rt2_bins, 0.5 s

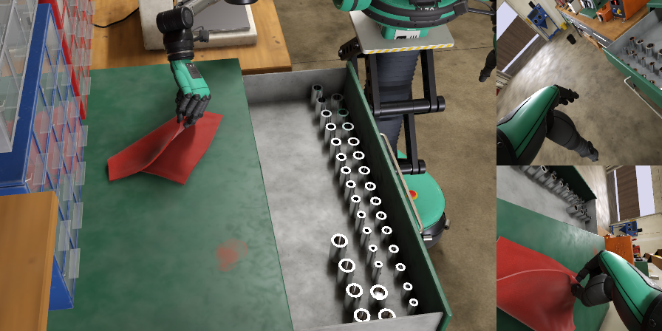R 476 -690 223, 28 -41 -87, 75 66 -7, 0, tips 16 38 123, 16 57 125, 7 45 65, -10 42 57, -22 42 52. L 566 -16 301, 0 0 -100, -100 0 0, 96, tips 15 12 123, 21 -106 124, 4 -106 125, -13 -107 122, -28 -104 102. Camera 1527 -684 1181, -68 9 -73, 13 99 0

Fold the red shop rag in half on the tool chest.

0 97 172 130 172 164 160 255 128 131 127 128 125 127 128 128 128 128 128 128 128 128 128 128 128 128 128 128 128 0 128 128 128 128 128 128 128 128 128 128 128 128 128 128 128
